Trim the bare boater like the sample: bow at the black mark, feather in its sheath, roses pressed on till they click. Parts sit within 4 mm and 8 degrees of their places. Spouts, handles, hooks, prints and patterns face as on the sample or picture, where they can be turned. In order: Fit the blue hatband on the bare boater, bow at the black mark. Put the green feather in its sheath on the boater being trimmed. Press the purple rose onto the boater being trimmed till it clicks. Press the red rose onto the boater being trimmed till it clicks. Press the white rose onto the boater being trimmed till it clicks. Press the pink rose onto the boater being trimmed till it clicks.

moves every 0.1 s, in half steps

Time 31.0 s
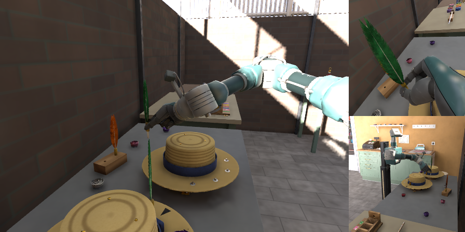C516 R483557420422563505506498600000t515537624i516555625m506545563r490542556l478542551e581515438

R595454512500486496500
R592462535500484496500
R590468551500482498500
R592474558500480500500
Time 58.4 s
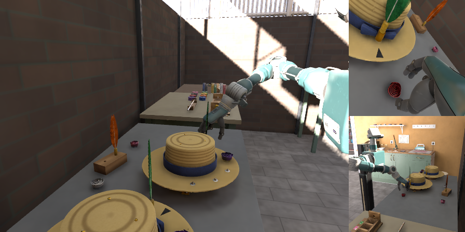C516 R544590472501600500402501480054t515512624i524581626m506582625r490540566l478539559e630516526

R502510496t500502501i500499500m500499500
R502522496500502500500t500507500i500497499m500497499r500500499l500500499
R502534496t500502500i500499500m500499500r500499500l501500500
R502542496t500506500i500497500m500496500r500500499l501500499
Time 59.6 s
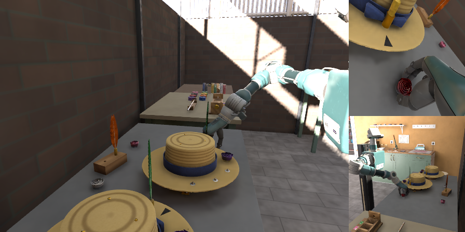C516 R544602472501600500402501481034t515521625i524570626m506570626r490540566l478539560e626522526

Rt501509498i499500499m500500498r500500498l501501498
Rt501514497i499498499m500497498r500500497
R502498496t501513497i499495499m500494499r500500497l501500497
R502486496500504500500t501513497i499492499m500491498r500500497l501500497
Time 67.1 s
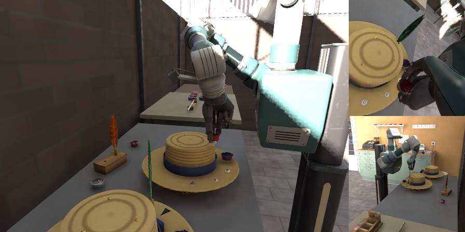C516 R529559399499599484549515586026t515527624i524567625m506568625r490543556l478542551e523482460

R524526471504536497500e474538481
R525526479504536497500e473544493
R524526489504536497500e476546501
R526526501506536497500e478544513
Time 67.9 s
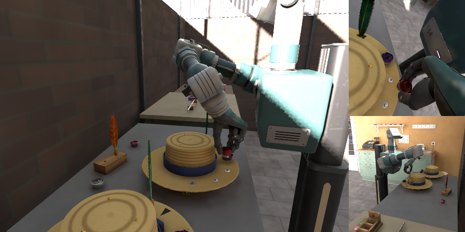C516 R540570401498600496587504549026t515527624i524567625m506568625r490543556l478542551e514501463

R524528531509534495500e490550545
R517526522507530495500e491554539
R512522516504524497500e494552535
R509516509502516498500e497540528
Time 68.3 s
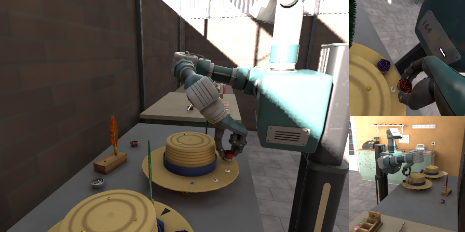C516 R543575407501600500595499531026t515527624i524567625m506568625r490543556l478542551e512512472

R506510503502510500500e496532516
R502504498500506500500e499514510
Re500506502
hold
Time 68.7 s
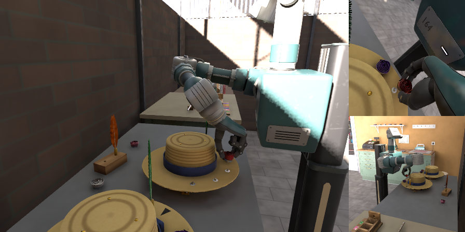C516 R544576407501600501596499527026t515527624i524567625m506568625r490543556l478542551e512515474

R502500498
R502502498t501514497i499493498m499493498
R502510498502498500500t501520494i499490497m499490497e497516494
R502520498504496499500e495528493
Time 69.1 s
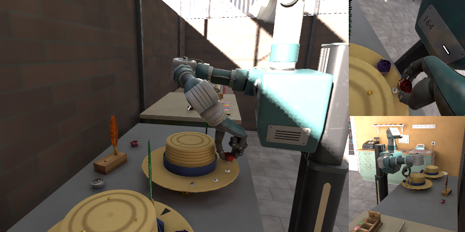C516 R544578407501600501596499528025t515527624i524567624m506568625r490543556l478542551e511517474

R500528498504494499500t501521493i499489497m500489496e493544493
R500528500e494554497
R502524498e496550498
R502520498e498540502
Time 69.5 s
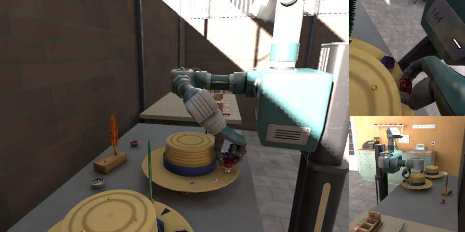C516 R544583407502600503595498531026t515526624i524567625m506568625r490543556l478542551e510527473

R502516498e500528502
R502514500e501530504
R500512500t502524493e502530502
R500514498e502530502
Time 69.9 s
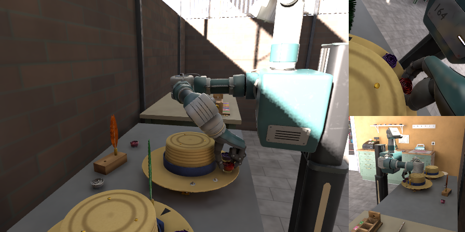C516 R544586407501600503595498531028t515525624i525567625m506569625r490543556l478542551e510533473

R500518498
R500520500
hold
hold
R500512498
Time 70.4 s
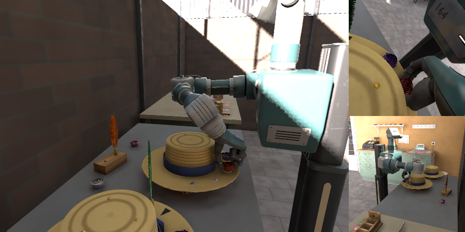C516 R544586407501600502595498531031t514524624i525569625m506570625r490543556l478542551e510535473

R500504498
R500500498
R500496500
R500494500
hold
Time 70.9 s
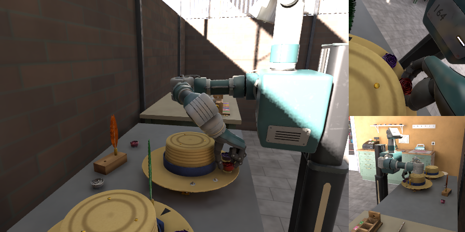C516 R544586407501600503595498531032t514523625i525569625m506571626r490543556l478542551e510535473

R502496498
hold
Rt502521495i498490498m500489497
R502498500t501507499i499497499m500496499
R502500500t500499500i500501500m500501500
Rt500499500i500501500m500501500
R500500498t500499500i500502500m500502500
Rt500499500i500502500m500502500
R502498498t500498500i500502500m500502500
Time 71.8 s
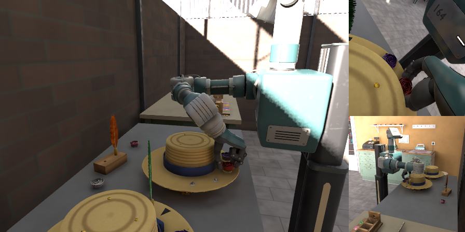C516 R544585407501600503595498531038t514520625i525573626m506574626r490543556l478542551e510535473

R502486498t500493500i500507500m500507500r500498504l501498502
R502470498t501492500i499508500m500507500l500499503
R502442498502498500500r500498507l501498505
R500418498504496502500i499503500l500499504e501416494
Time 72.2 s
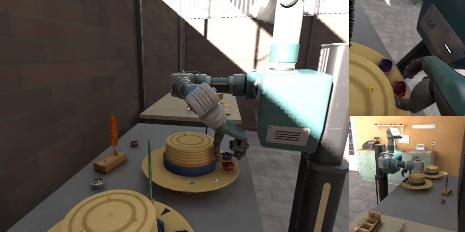C516 R544576407501600503595498532053t515512625i524580626m506581626r490541562l478540555e510531472

R489408495501496506500r500500504e511370495
R477408491497498510500r500500502l500500502e525358497
R467426492495500511500t500501500r500500502e530382500
R458450497497500512500r500500502l501500502e526422503
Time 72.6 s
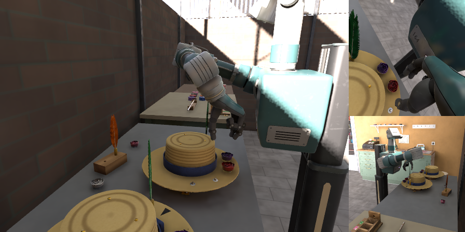C516 R538559405493600501594506533054t515512625i524581626m506581626r490540565l478540558e514503472

R442474513501494512500e517462512
R426488529503490512500
R414500542506486515500l500499501
R407508549508484515500e510486517
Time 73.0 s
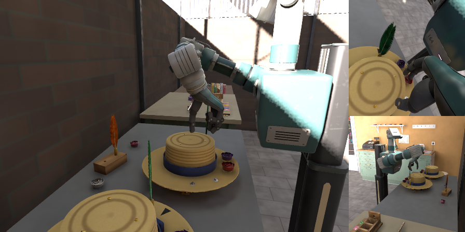C516 R520557412484599503590513540054t515512625i524581626m506581626r490541566l479539560e517499475

R407512555510482515500e516472514
R406512557510480515500e521462509
R408514557510480515500e515476508
R406516559510480515500e504496513
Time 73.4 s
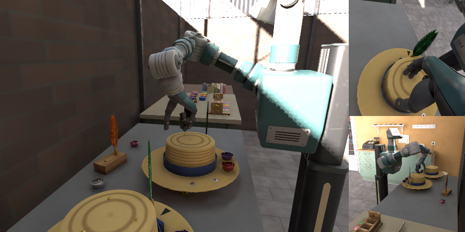C516 R500559425474596506582519554054t515512625i524581626m506581626r490541566l478539560e520493478

R406518559510480513500
R408518559510480513500
R410520560508480515500
R410520560508478515500
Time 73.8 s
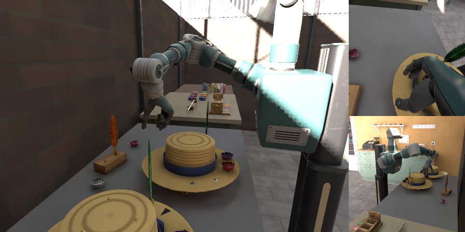C516 R479563438464593507571523566054t515512625i524581626m506581626r490541566l478539560e520495481

R412520560508478515500
R417520556508480515500
R430518546506484513500
R443514535505486511500
